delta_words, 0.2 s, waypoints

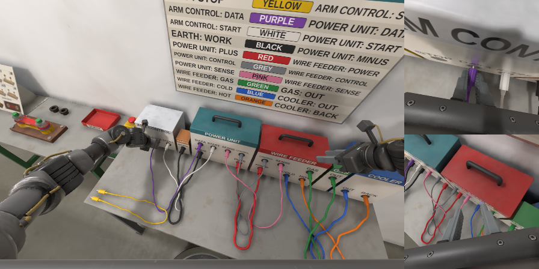R 412 504 310, -28 81 51, 88 0 47, 34. L -249 761 546, 15 87 47, 95 0 -30, 15. Base. Head 0 51. Camera 820, 0 78 63, 100 0 0

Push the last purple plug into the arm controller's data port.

R down 1 away 1 tipaway 0 L right 5 away 13 tipaway 0 close 15 B500500500
